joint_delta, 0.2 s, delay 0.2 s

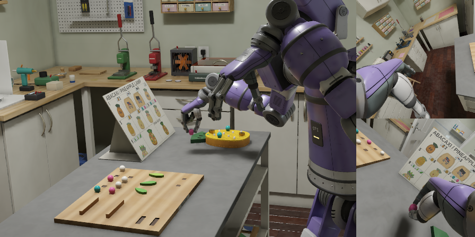R joints -14 35 73 91 54 -77 -23, 159 -676 963, 0 0 -100, 85 -53 0, 7, tips 15 31 124, 15 61 125, 6 45 63, -10 42 56. L joints 90 52 -33 119 70 -114 48, 427 234 1281, 0 0 -100, -100 0 0, 96, tips 15 12 123, 21 -106 124, 4 -106 125, -13 -107 122. Torso joints 517. Base. Camera 954 1235 1569, -35 -90 -26, -93 37 -4

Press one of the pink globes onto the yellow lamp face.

R432542623304590506302493t501513496i502487496m500500500r500500500 L500499499500499500500500 B500500500
